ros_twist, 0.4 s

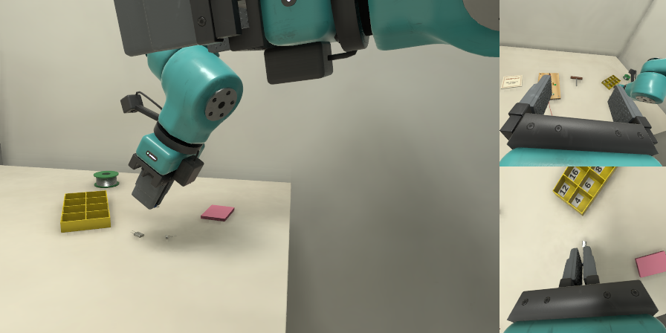R 694 14 74, 50 -6 -86, -9 -100 2, 7. L 507 260 296, 98 -7 -17, -7 -100 4, 94. Camera 374 527 274, 29 -92 -25, -95 -31 3

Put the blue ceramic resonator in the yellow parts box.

right_twist: {linear: {x: 0.124, y: -0.060, z: 0.000}, angular: {x: -0.01, y: -0.05, z: -0.70}}
right_gripper: {position: 0.000}
left_twist: {linear: {x: 0.000, y: 0.000, z: 0.000}, angular: {x: 0.00, y: 0.00, z: 0.00}}
left_gripper: {position: 0.094}
